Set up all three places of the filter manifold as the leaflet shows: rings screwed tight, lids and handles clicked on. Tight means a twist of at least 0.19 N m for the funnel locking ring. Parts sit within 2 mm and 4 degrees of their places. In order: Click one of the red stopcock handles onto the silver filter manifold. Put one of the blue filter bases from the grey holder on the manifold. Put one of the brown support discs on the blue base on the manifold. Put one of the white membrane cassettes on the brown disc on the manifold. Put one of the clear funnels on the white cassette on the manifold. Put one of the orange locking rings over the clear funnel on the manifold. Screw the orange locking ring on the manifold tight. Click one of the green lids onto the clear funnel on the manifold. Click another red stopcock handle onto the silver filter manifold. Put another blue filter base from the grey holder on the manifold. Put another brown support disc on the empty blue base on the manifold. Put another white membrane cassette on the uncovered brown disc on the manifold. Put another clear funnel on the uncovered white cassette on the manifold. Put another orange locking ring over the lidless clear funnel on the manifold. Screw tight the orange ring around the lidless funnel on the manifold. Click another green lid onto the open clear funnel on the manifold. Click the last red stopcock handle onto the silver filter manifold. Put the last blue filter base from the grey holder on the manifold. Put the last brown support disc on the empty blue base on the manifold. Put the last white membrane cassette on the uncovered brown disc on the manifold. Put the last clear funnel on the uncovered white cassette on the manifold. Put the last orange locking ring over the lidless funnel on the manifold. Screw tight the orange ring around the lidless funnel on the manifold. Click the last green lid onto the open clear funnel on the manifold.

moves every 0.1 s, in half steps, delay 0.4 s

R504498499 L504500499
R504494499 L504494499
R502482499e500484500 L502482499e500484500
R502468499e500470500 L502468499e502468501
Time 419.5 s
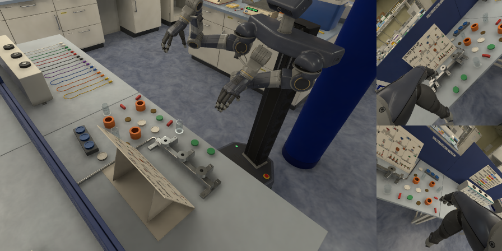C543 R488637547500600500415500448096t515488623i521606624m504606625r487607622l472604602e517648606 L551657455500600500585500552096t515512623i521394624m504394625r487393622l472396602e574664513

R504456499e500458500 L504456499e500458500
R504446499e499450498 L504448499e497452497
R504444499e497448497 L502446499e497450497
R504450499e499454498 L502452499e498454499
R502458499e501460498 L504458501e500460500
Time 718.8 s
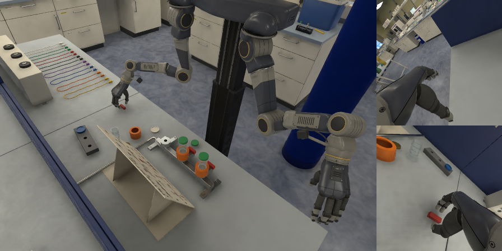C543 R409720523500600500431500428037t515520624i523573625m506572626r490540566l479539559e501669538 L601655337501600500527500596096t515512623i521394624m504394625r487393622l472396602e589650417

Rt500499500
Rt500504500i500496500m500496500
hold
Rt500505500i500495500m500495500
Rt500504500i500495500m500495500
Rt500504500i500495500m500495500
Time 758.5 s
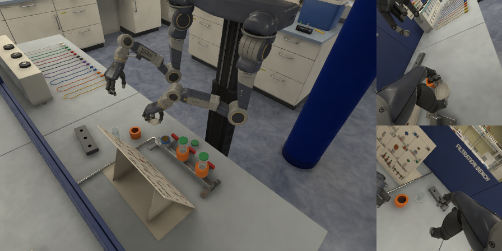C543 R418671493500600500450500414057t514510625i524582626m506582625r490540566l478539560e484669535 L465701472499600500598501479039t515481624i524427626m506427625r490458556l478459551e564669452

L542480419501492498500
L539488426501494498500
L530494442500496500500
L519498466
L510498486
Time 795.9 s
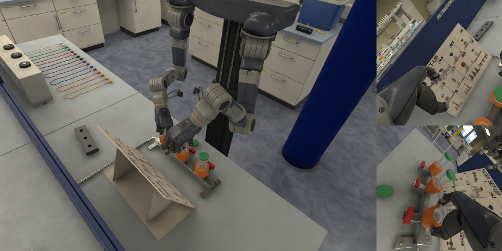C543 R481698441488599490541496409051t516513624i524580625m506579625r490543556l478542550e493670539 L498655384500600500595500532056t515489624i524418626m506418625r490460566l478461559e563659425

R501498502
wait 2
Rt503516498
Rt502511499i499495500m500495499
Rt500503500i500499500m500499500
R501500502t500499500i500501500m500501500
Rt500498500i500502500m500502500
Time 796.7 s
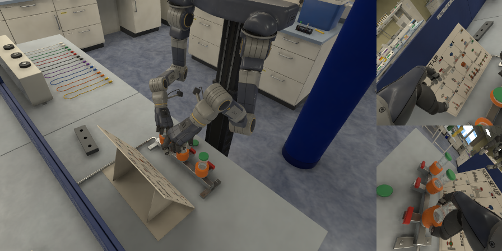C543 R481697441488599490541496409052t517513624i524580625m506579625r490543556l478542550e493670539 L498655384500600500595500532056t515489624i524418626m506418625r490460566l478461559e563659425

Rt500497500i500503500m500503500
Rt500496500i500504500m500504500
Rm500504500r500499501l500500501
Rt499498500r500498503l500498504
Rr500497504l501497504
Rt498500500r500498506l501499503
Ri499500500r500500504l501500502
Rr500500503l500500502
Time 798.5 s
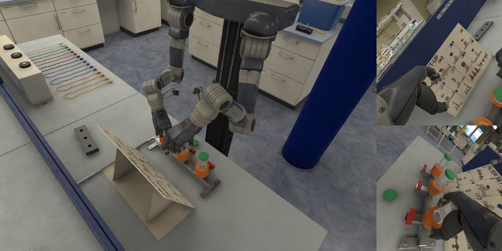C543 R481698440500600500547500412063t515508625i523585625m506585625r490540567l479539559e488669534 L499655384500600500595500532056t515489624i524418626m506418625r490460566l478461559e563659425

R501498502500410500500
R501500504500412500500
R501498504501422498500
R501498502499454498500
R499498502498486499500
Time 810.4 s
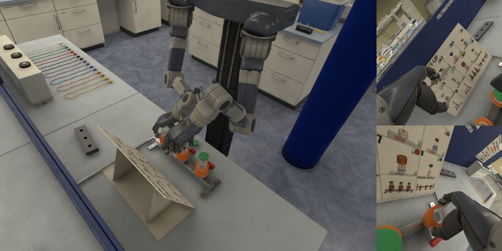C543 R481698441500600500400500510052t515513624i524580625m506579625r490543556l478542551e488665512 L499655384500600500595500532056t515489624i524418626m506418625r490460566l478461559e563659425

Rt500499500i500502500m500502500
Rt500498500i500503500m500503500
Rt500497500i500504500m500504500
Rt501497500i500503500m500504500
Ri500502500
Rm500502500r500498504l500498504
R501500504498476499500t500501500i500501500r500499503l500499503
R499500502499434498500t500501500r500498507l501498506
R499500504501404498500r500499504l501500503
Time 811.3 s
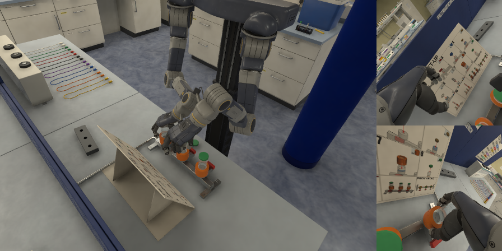C543 R481698440500600500400500510061t515508624i524584625m506584625r490543556l478542551e488665512 L499655384500600500595500532056t515489624i524418626m506418625r490460566l478461559e563659425

R501498504500396500500r500500504l500500503
R503498503498398501500r500500502l500500502
R501500502498404501500r500500502
R501500502498406499500r500500502
R502498501498408499500r500500502l501500501
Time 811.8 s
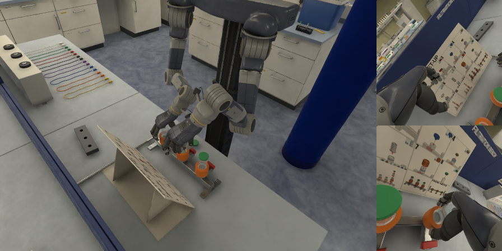C543 R480698440501600501409501458062t515508624i524585625m506585625r490541562l478540556e487668523 L499655384500600500595500532056t515489624i524418626m506418625r490460566l478461559e563659425

R500498500498408499500r500499501
R499500502500406500500l500499501
R499500502500406500500
R501498502499402498500
R501498502499396498500
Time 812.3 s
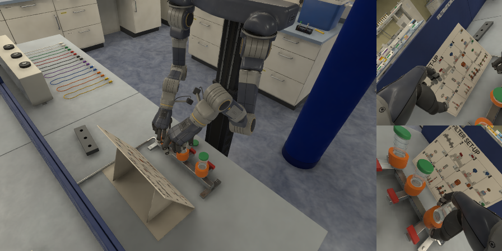C543 R481698440500600500478500403062t515508624i524585625m506585625r490541566l479540559e493670540 L499655384500600500595500532056t515489624i524418626m506418625r490460566l478461559e563659425

R501498502501394498500e425480431
R501498504501394498500
R498500506500394500500
R501498504500394500500
R501496502502426499500
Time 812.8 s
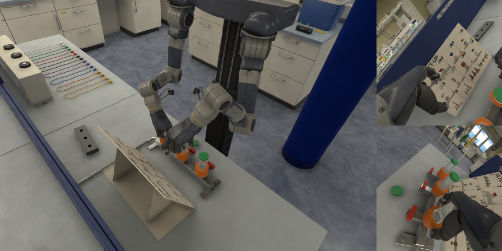C543 R481698440500600500566500424062t515508624i524585625m506585625r490540566l478539560e485669530 L498655384500600500595500532056t515489624i524418626m506418625r490460566l478461559e563659425

R499498502502470499500
R501500504
hold
hold
hold
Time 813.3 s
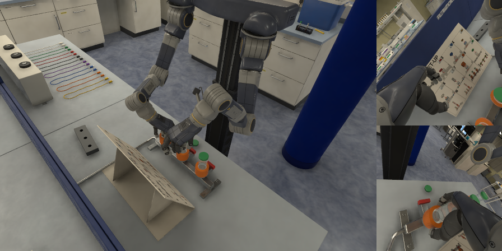C543 R481698440500600500600500499062t515508624i524585625m506585625r490540566l478539560e467659510 L498655384500600500595500532056t515489624i524418626m506418625r490460566l478461559e563659425

hold
R501500502
hold
hold
Rt500503500i500498500m500498500
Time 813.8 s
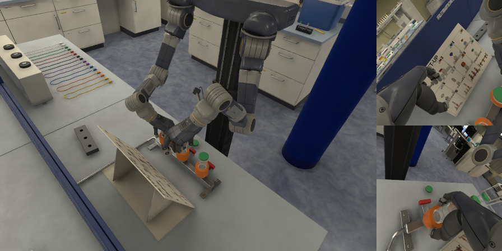C543 R481698441500600500600500498062t515508624i524585625m506585625r490540566l478539560e467659510 L498655384500600500595500532056t515489624i524418626m506418625r490460566l478461559e563659425

Rt500511500i500489500m500490500
Rt500503500i500496500m500495500
Rt500505500m500499500l501500499
Rt500510499i499498500m500499499r500500497l501501498
Rt501515499i499495500m500496499l501501497
Rr500500497
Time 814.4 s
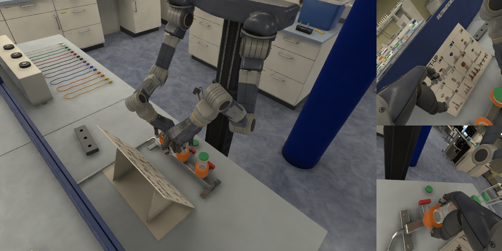C543 R481698441500600501600500498054t515511624i524580625m506581625r490540566l478539559e468659511 L498655384500600500595500532056t515489624i524418626m506418625r490460566l478461559e563659425

Rt501515498i500492499m500493498r500500497l500500498
Rm500492499r500500497l500500498
R504500501499532502500r500500497l500500498
R502500501499576502500m500493499r500500497l501501498
R501500502498600499500
R501500502498606499500t501516498i499494500m499495499r500501498l500501498
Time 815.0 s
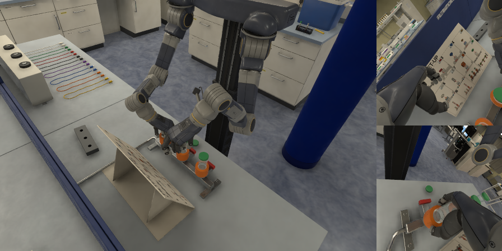C543 R481698441500600500600500498052t515514624i524580625m506581625r490540562l479540556e468659511 L498655384500600500595500532056t515489624i524418626m506418625r490460566l478461559e563659425

R500500500500606500500
R500500500500606500500
R500500500499604502500m500494499r500501499l500501499
R500500500499600502500
R499500502499596502500
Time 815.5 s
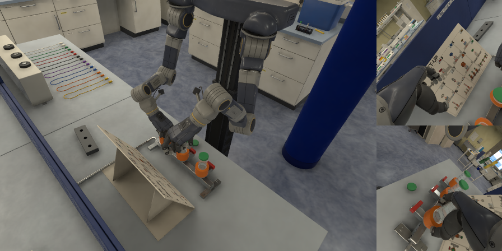C543 R481698441500600500577500437051t514513624i524579625m506580625r490540558l479541553e479667525 L498655384500600500595500532056t515489624i524418626m506418625r490460566l478461559e563659425

R499500502499592502500i499493499r499501499l500500499
R499500502499590502500
R499500502499590502500
R499500502502592501500
R498500501502598501500
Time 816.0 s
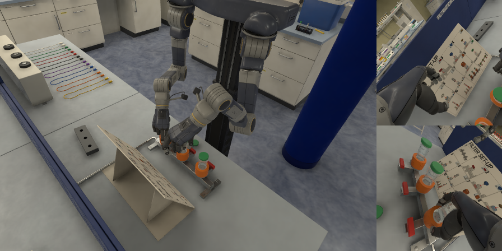C543 R481699441501600500492500400051t515513624i524579625m506580625r490541557l478542551e493669540 L499655384500600500595500532056t515489624i524418626m506418625r490460566l478461559e563659425

R498500501500604500500
R497500503500606500500
R497500503500604500500
R499498504502570501500
R499498504502528501500
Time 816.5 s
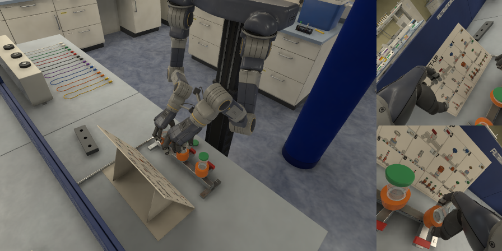C543 R481699441500600500418500442051t515513624i524579625m506580625r490542556l478542551e488669531 L499655384500600500595500532056t515489624i524418626m506418625r490460566l478461559e563659425

hold
hold
Rt502514499i499494500m500495499r500501500
Rt500506500i499498500m500498500
Rt499500500i500501500m500501500r500499500
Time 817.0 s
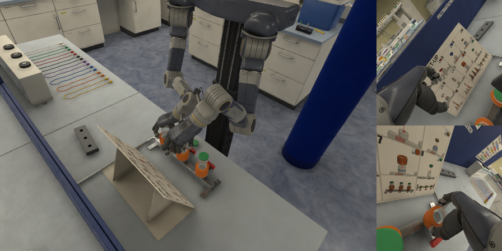C543 R481699440499600500401499510051t515513624i524579625m506580625r490542556l478542551e487664512 L499655383500600500595500532056t515489624i524418626m506418625r490460566l478461559e563659425

Rt499498500i500502500m500502500r500499500
Rt499498500i500503500m500503500
Rt500497500i500504500m500504500
Rt500497500i500504500m500504500
hold
R501500502498496499500t500499500r500498502l500499501
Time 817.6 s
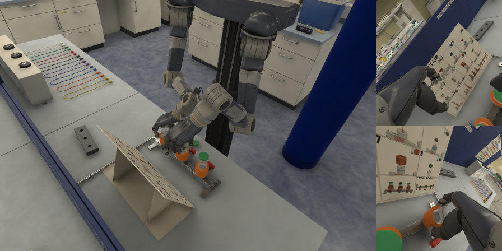C543 R481699441499600500401499510056t515510624i524581625m506581625r490542556l478542551e487664512 L499655384500600500595500532056t515489624i524418626m506418625r490460566l478461559e563659425

R501500502499464498500r500499506l501498505
R499500502501422498500r500499506l500499504
R499500504500400500500t500501500l501499506
R501498502498394499500r500500502
R501498502498398499500r500500502l501499503
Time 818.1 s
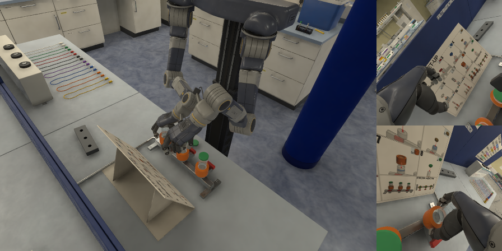C543 R481699440500600500400500505063t515507624i524585625m506586625r490540557l478541551e487665515 L499655384500600500595500532056t515489624i524418626m506418625r490460566l478461559e563659425

R501498502498404501500r500500502
R502498501498408501500r500500502l500500501
R502498501498412499500r500500502l500500501
R499498502498412499500
R499500502498408499500
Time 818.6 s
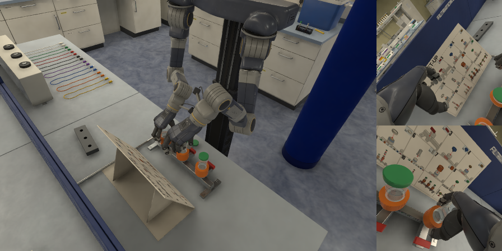C543 R481699441501600501429501429063t515508624i524585625m506586625r490540563l479539558e489669534 L498655384500600500595500532056t515489624i524418626m506418625r490460566l478461559e563659425

R499500502498404499500
R501498502500400500500
R501498502501396498500
R501498502501394498500
R501498502500394500500
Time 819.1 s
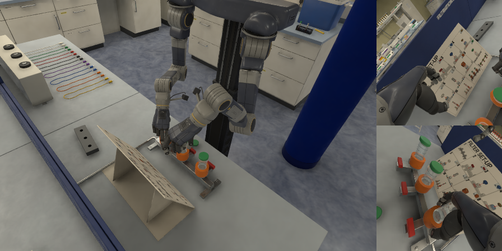C543 R481699441500600501508501400062t515508624i524585625m506586625r490540566l479539560e492669539 L499655384500600500595500532056t515489624i524418626m506418625r490460566l478461559e563659425

R501498504500394500500
R501498504501398498500
R499498504501434498500
hold
hold
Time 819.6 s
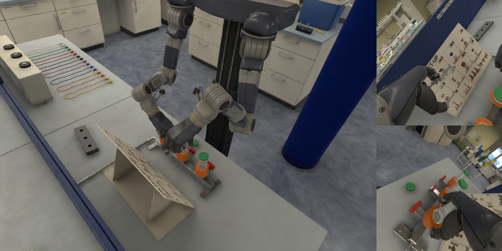C543 R481699440499600500592500460062t515508624i524585625m506586625r490540566l479539560e472663517 L498655384500600500595500532056t515489624i524418626m506418625r490460566l478461559e563659425

R501498504500500500500
hold
Rt500503500i500497500m500497500
Rt500511500i500488500m500488500
Rt500512500m500488500
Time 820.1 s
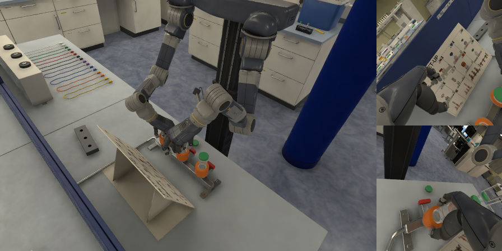C543 R481698441501600500600499498062t515508624i524585625m506586625r490540566l479539560e468659511 L499655384500600500595500532056t515489624i524418626m506418625r490460566l478461559e563659425

Rt500502500i500501500m500501500
Rt500507499i499500500m500500499r500500498l500500498
Rt501513498i499497499m500497498r500500497l501500497
Rt501514498i499495499m500495498r500500497
Rt501515498i499492499m500492498r500500497l501501497
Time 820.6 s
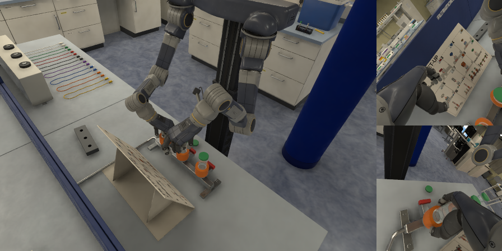C543 R481698441501600500600499498052t515512625i524579626m506579626r490540566l479539560e468659511 L499655384500600500595500532056t515489624i524418626m506418625r490460566l478461559e563659425

R503498503500504500500r500500497
R504500501499540502500m500492499r500500497l500500498
R502500501499582502500t501515498r500500497l500500498
R501498502500602500500t500516498l500500498
R501500502500606500500r500501498l500501498
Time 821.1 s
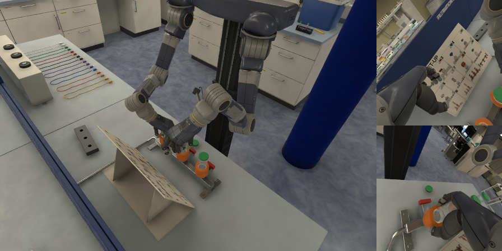C543 R481699441501600500600499498052t515514624i524580625m506580625r490540562l479540556e468659511 L498655384500600500595500532056t515489624i524418626m506418625r490460566l478461559e563659425

R500500500500608500500
R500500500500606500500
R500500500499602502500t502516498r500501498l500501499
R499500502499600502500
R499500502499596502500
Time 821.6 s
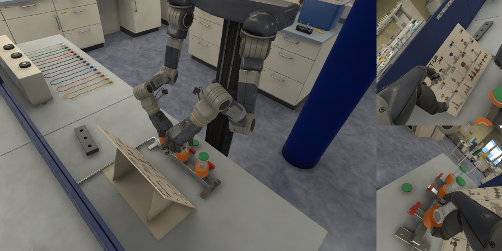C543 R481699441500600501560500420051t514513624i524579625m507580625r490541558l479541552e484668530 L499655384500600500595500532056t515489624i524418626m506418625r490460566l478461559e563659425

R499500502499592502500r499502499
R499500502499590502500
R499500502500590500500
R499500502500592500500
R499500502502598501500
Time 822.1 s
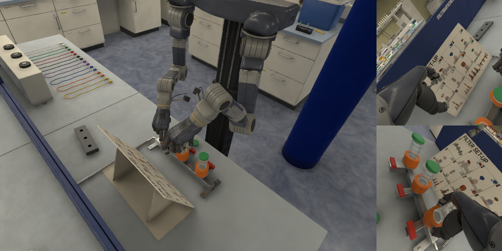C543 R481699441500600500472500404051t515513624i524579625m507580625r490542556l478542551e493669541 L499655384500600500595500532056t515489624i524418626m506418625r490460566l478461559e563659425

R499500504502604501500
R499500504500606500500
R499500504500600500500
R499498504500562500500
hold
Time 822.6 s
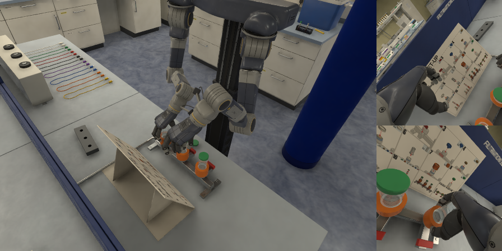C543 R481699441500600500411500454051t515513624i524579625m507580625r490543556l478542551e488669530 L499655384500600500595500532056t515489624i524418626m506418625r490460566l478461559e563659425

R499498504501504498500
hold
hold
Rt501512499i500495500m499495499
Rt500504500i500498500m500498500
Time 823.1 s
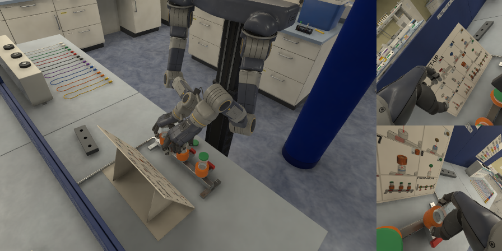C543 R481699441500600500401500510051t515513624i524579625m507580625r490543556l478542551e487665512 L499655384500600500595500532056t515489624i524418626m506418625r490460566l478461559e563659425

Rt500499500i500501500m500501500
Rt500498500i500502500m500502500
Rt500497500i500504500m500503500
Rt500497500i500504500m500504500
Rt500497500
Ri500502500m500502500r500499502l500499503
R499500502500492500500t500499500r500498506
R499500502500454500500t500501500r500499504l501497504
R499500504500416500500t500501500r501497504l501498503
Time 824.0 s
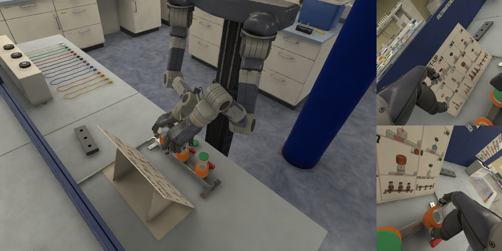C543 R481699441500600500401500510060t515509624i524584625m506584625r490543556l478542551e487664512 L499655384500600500595500532056t515489624i524418626m506418625r490460566l478461559e563659425

R501500504500398500500r501498504l501499503
R503498503498396499500
R501498502498400499500r500500502l500500502
R501498502498406499500r499501501l500500502
R502498501498410499500r499501501
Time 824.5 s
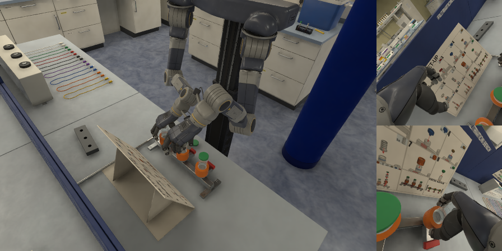C543 R481699440500600501405501467062t515508624i524585625m506585625r490540562l479539556e486667521 L499655384500600500595500532056t515489624i524418626m506418625r490460566l478461559e563659425

R500500500498410499500r500501501
R499500502498410499500
R501498502498408499500r500500501
R501498502498404499500
R501500502500398500500
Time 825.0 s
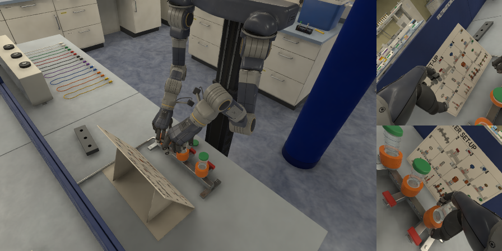C543 R481699441500600501469501405062t515508624i524585625m506585625r490540565l478539559e493669540 L499655384500600500595500532056t515489624i524418626m506418625r490460566l478461559e563659425

R499500502501394498500e426486436
R499498502501394498500
R499498504501394498500
R503498505501394498500
R501498504500404500500
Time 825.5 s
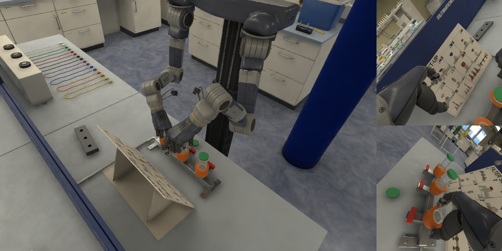C543 R481699440499600500556500417062t515508624i524585625m506585625r490540566l479539559e487669533 L498655384500600500595500532056t515489624i524418626m506418625r490460566l478461559e563659425

R499498502500444500500
R501498502502482501500
hold
hold
hold
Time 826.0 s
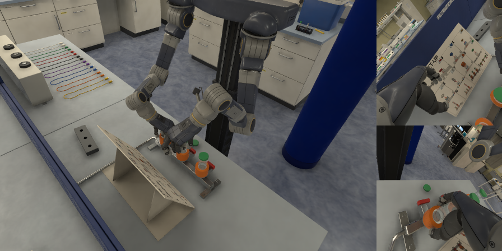C543 R481699440500600499600500496062t515508624i524585625m506585625r490540566l479539559e468660513 L498655384500600500595500532056t515489624i524418626m506418625r490460566l478461559e563659425

Rt500501500i500499500m500499500
Rt500509500i500491500m500491500
Rt500512500i500488500m500488500
Rt500502500i499500500m500500499
Rt500506499i499501499m500501499r500500499l500501499
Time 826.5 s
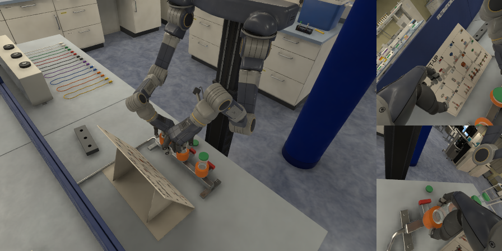C543 R481699441500600500600500499062t515508624i524585625m506585625r490540566l479539559e467659511 L499655384500600500595500532056t515489624i524418626m506418625r490460566l478461559e563659425

Rt500512499i499498500m500498499r500500497l501500497
Rt501514499i500495500m500495500l501501497
Rt501515498i500492499m500492499r500500497
Rt501515498i499491499r500500497l501500498
R503500503500528500500i499492499r500500497l500500498
R501500502500572500500t501516498r500500497l500500498
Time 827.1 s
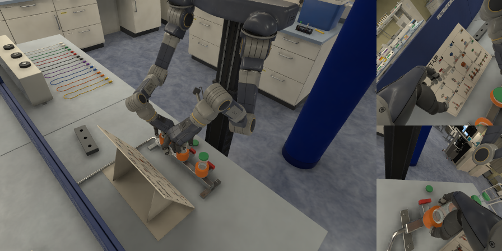C543 R481699441500600500600500498053t515512624i523581625m506581625r490540565l479539558e467659511 L498655384500600500595500532056t515489624i524418626m506418625r490460566l478461559e563659425

R501500502500598500500r500501497l500500498
R501500502500606500500
R502500501499606502500r500501498l500501498
R500500500499606502500
R499500502499604502500
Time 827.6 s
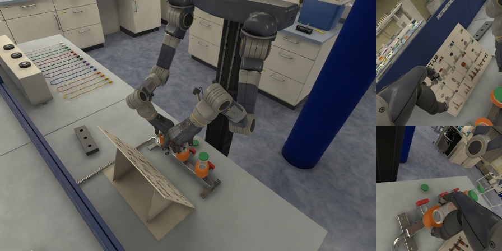C543 R481699441500600501596500473052t515512624i524579625m507579625r490540560l479540554e470662517 L498655384500600500595500532056t515489624i524418626m506418625r490460566l478461559e563659425

R499500502499600502500r499501499l500501499
R499500502499596502500
R499500502499592502500
R499500502500590500500r500502499
R499500502500590500500
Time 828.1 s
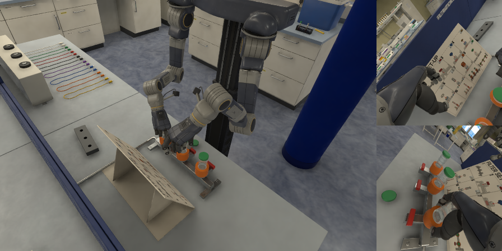C543 R481699441500600501530501405052t514513624i524579625m507579625r490541557l478541552e489669536 L499655384500600500595500532056t515489624i524418626m506418625r490460566l478461559e563659425

R499500502499592502500
R499500502499596502500
R499500502500602500500
R499500504500606500500
R499500504500606500500
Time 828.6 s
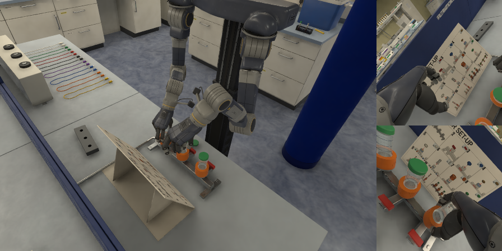C543 R481699441501600500439501421052t515513624i524579625m507580625r490543556l478542551e490669536 L499655384500600500595500532056t515489624i524418626m506418625r490460566l478461559e563659425

R499498504502574501500
R499498504502532499500
R499498504
Rt503516498
Rt503515499i499494500
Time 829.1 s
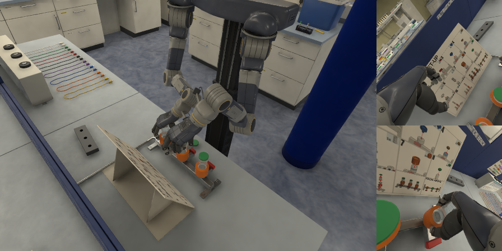C543 R481699441500600499400500496052t515513624i524579625m507579625r490543556l478542551e486666515 L499655384500600500595500532056t515489624i524418626m506418625r490460566l478461559e563659425

Rt500507500i500497500m500497500
Rt499500500i500501500m500501500
Rt499498500i500502500m500502500
Rt499497500i500503500m500503500
Rt499497500i500504500m500504500
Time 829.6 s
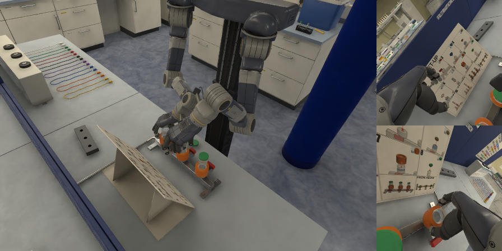C543 R481699441500600500401500510052t516513624i524579625m507579625r490543556l478542551e486664511 L499655384500600500595500532056t515489624i524418626m506418625r490460566l478461559e563659425

Rt499497500m500504500
Ri500503500r500498502l500499502
R501500502500498500500t500499500r500497504l501497503
R499500502498468499500t500501500r500498507l501498505
R499500502498424499500t500501500
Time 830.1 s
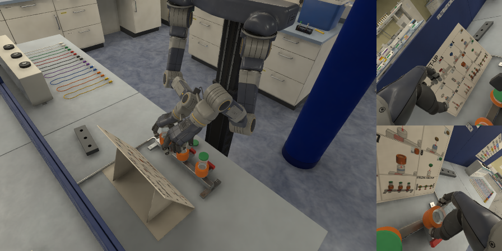C543 R481699441500600500401500511060t515509625i524583626m507584625r490543556l478542551e486664511 L499655384500600500595500532056t515489624i524418626m506418625r490460566l478461559e563659425

R501500504500400500500r500499503
R501498504500396500500r500500502l500500502
R501498502498398499500r500500502
R502498501498404499500r500500502l500500502
R502498501498408499500r500500502
